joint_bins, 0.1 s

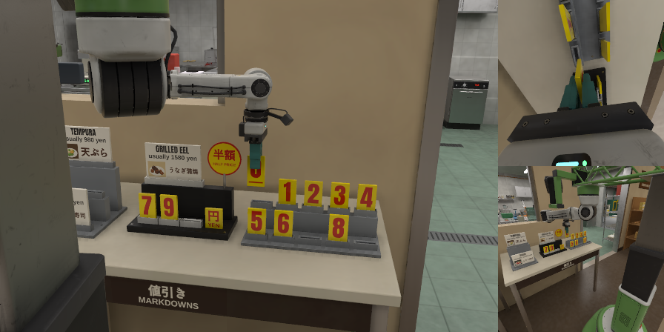R joints -27 83 94 108 98 89 15, 827 -179 204, 0 0 -100, -99 11 0, 11. Torso joints 537. Base. Camera -403 -253 575, 95 7 -29, 8 -100 1

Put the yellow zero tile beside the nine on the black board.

117 127 126 137 128 131 130 1 128 128 128 128
